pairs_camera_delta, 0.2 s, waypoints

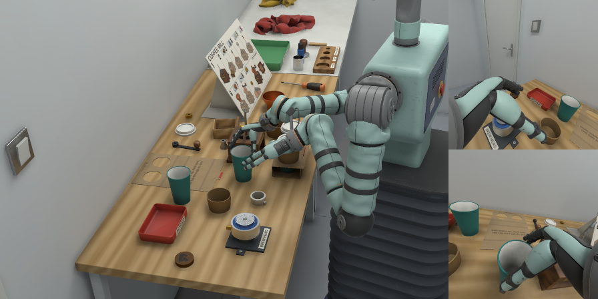R 61 3 1986, -30 94 18, -71 -34 62, 81, tips 13 -10 103, 18 89 104, 3 90 105. L 90 23 1743, -59 31 74, 62 -42 67, 81, tips 13 10 103, 18 -89 104, 3 -89 105. Base. Camera 1182, -6 -84 -54

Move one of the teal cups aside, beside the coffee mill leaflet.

R: position x=+0 y=+0 z=+0 grip=-2 thumb thumb_x=+0 thumb_y=+5 thumb_z=+1 index index_x=+0 index_y=-5 index_z=+1 middle middle_x=+0 middle_y=-5 middle_z=+0 | L: position x=+0 y=+0 z=+0 rotation rx=+0.0 ry=+0.0 rz=+0.1 | base forward=+0 left=+0 turn_left=+0.0
